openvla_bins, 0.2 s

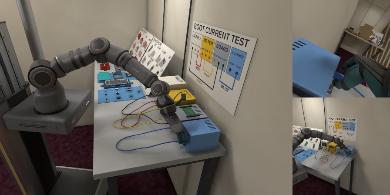R 141 165 710, 33 81 49, 11 48 -87, 14, tips 13 20 105, 13 58 105, 5 37 59. Base. Camera 541, 2 -87 -49

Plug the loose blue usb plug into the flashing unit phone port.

124 129 127 129 124 125 44 128 128 128 128 128 128 128 128 128 128 128 128
